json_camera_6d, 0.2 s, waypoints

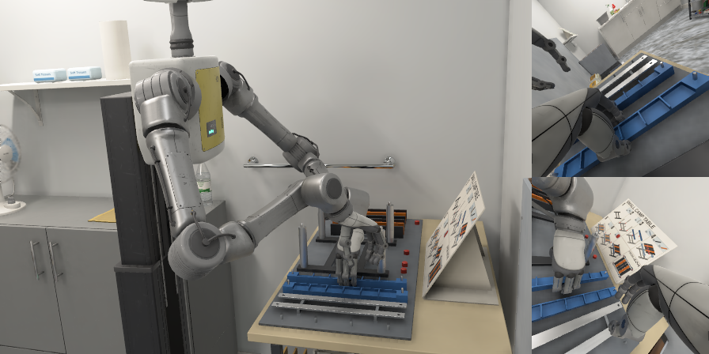R 242 210 1368, 6 97 23, 92 -14 36, 40, tips 14 22 134, 25 79 135, 6 79 136, -11 79 131. L 231 298 1554, 6 97 23, 29 -23 93, 26, tips 15 -28 134, 25 -70 135, 7 -70 136, -11 -70 132. Base. Camera 687, -6 -97 -23
{"right": {"position": [0.242, 0.210, 1.368], "rotation": [-0.381, -0.190, 0.905, 0.923, -0.144, 0.358], "gripper": 0.040, "thumb": [0.014, 0.022, 0.134], "index": [0.025, 0.079, 0.135], "middle": [0.006, 0.079, 0.136], "ring": [-0.011, 0.079, 0.131]}, "left": {"position": [0.231, 0.298, 1.554], "rotation": [-0.954, -0.007, 0.301, 0.294, -0.235, 0.926], "gripper": 0.026, "thumb": [0.015, -0.028, 0.134], "index": [0.025, -0.070, 0.135], "middle": [0.007, -0.070, 0.136], "ring": [-0.011, -0.070, 0.132]}, "base": [0.000, 0.000, 0.000]}

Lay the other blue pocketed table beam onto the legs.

{"right": {"position": [0.242, 0.210, 1.368], "rotation": [-0.381, -0.190, 0.905, 0.923, -0.144, 0.358], "gripper": 0.041, "thumb": [0.014, 0.022, 0.134], "index": [0.026, 0.080, 0.136], "middle": [0.006, 0.079, 0.135], "ring": [-0.011, 0.079, 0.131]}, "left": {"position": [0.231, 0.297, 1.554], "rotation": [-0.954, -0.008, 0.300, 0.294, -0.234, 0.927], "gripper": 0.010, "thumb": [0.017, -0.054, 0.126], "index": [0.024, -0.056, 0.131], "middle": [0.007, -0.064, 0.133], "ring": [-0.011, -0.067, 0.131]}, "base": [0.000, 0.000, 0.000]}
